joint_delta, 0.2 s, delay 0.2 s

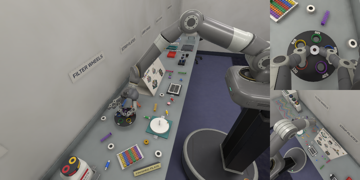R joints 2 60 11 81 40 43 -41, 738 238 87, 17 63 -76, 98 -18 7, 16, tips 0 -22 175, 30 107 170, 0 17 177, -30 107 170. Torso joints 845. Camera 431 757 744, 30 -72 -62, -95 -31 -9

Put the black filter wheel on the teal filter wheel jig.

R502389536691685286564485t500523490i500492505m500466482r500492505
